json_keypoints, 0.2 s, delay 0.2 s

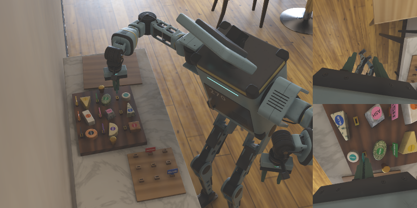R 350 -502 103, 0 0 -100, 86 -51 0, 3. L 328 392 182, 0 0 -100, 59 -81 0, 48. Base. Camera 1306 750 1441, -52 -52 -68, -72 70 1
{"right": {"points": [350.5, -501.7, 223.2, 340.5, -496.3, 103.2, 360.3, -508.0, 103.2]}, "left": {"points": [328.3, 391.3, 301.9, 348.4, 364.3, 181.8, 308.1, 418.9, 181.9]}, "base": [0.0, 0.0, 0.000]}

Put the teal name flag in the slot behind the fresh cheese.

{"right": {"points": [350.1, -501.4, 205.9, 341.4, -496.8, 85.9, 358.7, -506.9, 86.0]}, "base": [0.0, -0.1, 0.000]}
